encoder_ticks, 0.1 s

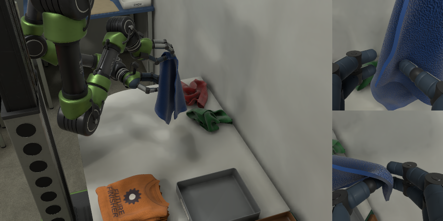R joints -52 -11 132 -18 -97 52, 433 12 421, 93 0 -37, 36 -18 91, 0, tips 0 -8 141, 12 8 144, -12 8 144. L joints 4 -27 93 92 -69 -17, 409 77 235, 89 -42 -17, -42 -91 0, 30, tips 0 24 146, 12 -23 147, -12 -23 147. Torso joints 837. Base. Camera 61 -1103 1152, 23 72 -65, 95 -30 0
1454,1923,3551,1843,945,2642,0,0,-8,141,12,8,144,-12,8,144,2099,1739,3102,3090,1268,1851,30,0,24,146,12,-23,147,-12,-23,147,837,0,0,2048

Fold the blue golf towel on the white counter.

1454,1923,3551,1842,945,2642,0,0,14,128,12,-11,135,-12,-10,135,2099,1739,3102,3090,1268,1849,30,0,24,146,12,-23,147,-12,-23,147,837,0,0,2048
